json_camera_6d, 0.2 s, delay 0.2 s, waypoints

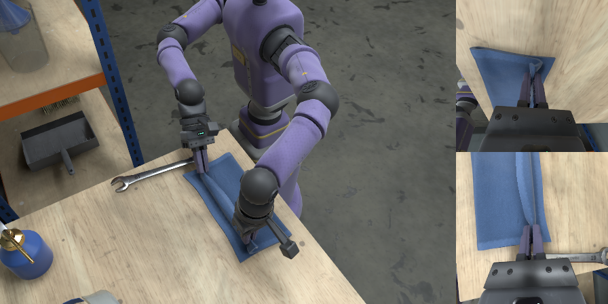R -61 37 907, 15 97 16, -82 22 -53, 3. L 43 175 793, -6 65 76, -85 36 -38, 5. Camera 1661, 0 -63 -78
{"right": {"position": [-0.061, 0.037, 0.907], "rotation": [0.550, 0.051, -0.834, -0.821, 0.217, -0.528], "gripper": 0.003}, "left": {"position": [0.043, 0.175, 0.793], "rotation": [0.520, 0.665, -0.536, -0.852, 0.362, -0.377], "gripper": 0.005}}

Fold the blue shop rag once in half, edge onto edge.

{"right": {"position": [-0.061, 0.035, 0.907], "rotation": [0.550, 0.050, -0.834, -0.821, 0.216, -0.529], "gripper": 0.002}, "left": {"position": [0.043, 0.172, 0.793], "rotation": [0.520, 0.664, -0.537, -0.853, 0.362, -0.377], "gripper": 0.006}}
